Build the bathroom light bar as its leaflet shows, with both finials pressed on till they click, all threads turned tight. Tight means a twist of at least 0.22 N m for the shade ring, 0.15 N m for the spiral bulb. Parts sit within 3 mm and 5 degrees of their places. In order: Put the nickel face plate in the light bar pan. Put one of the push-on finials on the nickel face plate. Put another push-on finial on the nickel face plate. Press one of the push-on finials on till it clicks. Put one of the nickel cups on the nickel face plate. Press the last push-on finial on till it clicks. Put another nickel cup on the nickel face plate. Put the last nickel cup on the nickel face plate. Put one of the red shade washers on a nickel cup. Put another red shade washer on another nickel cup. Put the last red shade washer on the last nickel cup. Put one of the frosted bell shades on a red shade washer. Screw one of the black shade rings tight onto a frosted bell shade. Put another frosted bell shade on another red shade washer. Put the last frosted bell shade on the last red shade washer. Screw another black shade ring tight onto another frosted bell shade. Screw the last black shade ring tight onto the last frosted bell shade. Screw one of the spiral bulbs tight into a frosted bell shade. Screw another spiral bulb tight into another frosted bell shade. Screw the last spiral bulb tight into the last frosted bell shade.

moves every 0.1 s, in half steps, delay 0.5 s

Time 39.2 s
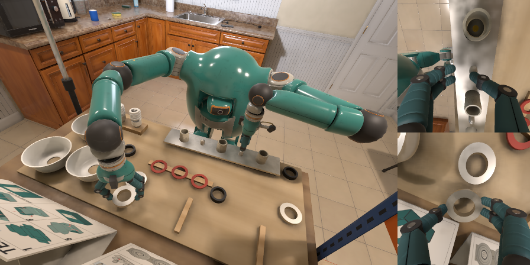C541 R455631326500600500598500519059t500461645i512538647m488538647e438573399 L555627384502600507467507406024t500519643i512477646m488477647e623573356

Lt500496498
Lt500496499
L500494500t500495499
L500488500
L500488500t500497499
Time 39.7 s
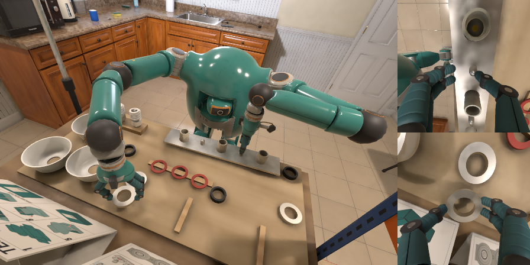C541 R455631326500600500598500519059t500461645i512538647m488538647e438573399 L555627384502600507467507406034t500528647i512477646m488477647e623573356

L500492500t500500499
L500496500t500501500
L500498500
hold
hold
R515494512500498500500 L508488486t500503500i500497500m500497500
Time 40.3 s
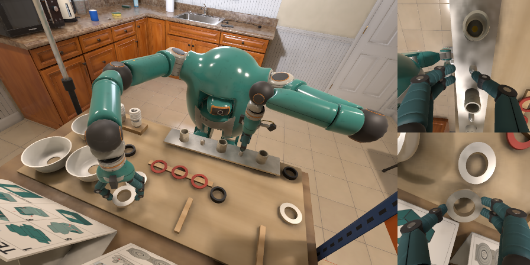C541 R455631326500600500598500519059t500461645i512538647m488538647e438573399 L555625384502600507467507406029t500523645i512477646m488477647e623572356

R533486527 L516476469t500511500i500489500m500489500
R558482544500496500500 L528472443498502501500t500519500i500481500m500481500
R579482559500494500500 L540476416t500521500i500478500m500478500
R590484569502492499500e487478513 L548484402498502501500
R593484574502492499500 L551494396497502502500
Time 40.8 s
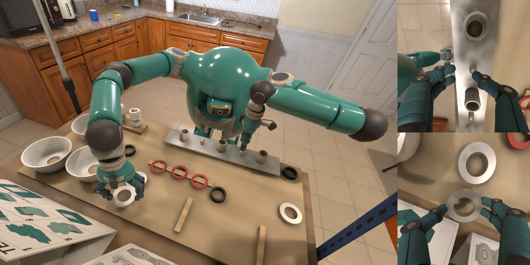C541 R456631327500600501598500520059t500461645i512538647m488538647e437573399 L555623382502600507467507406031t500525645i512477646m488477647e624571357

R596482575502492499500 L551508393i500497500
R595482573502492499500 L551520396496502500500
R597482574503492501500e523478491 L551530396494502501500
R596482575503492501500 L549536397494502501500
R595482573502492499500 L544536404
